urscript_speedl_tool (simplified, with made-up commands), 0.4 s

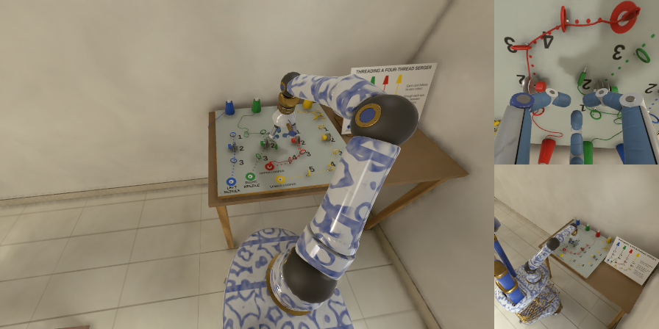R 145 535 592, 0 99 14, -95 -4 32, 21, tips 0 -18 132, 16 9 133, -16 10 133. Base. Head -6 51. Camera 1386, 0 78 62, 100 0 0

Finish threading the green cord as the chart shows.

speedl(in_tool([0.003, -0.002, 0.006, -0.02, -0.16, -0.69]), a=5)
rq_move(217)
set_thumb([0.000, 0.000, 0.000])
set_index([0.000, 0.000, 0.000])
set_middle([0.000, 0.000, 0.000])
set_base([0.000, 0.000, 0.000])
set_head([0.00, 0.00])
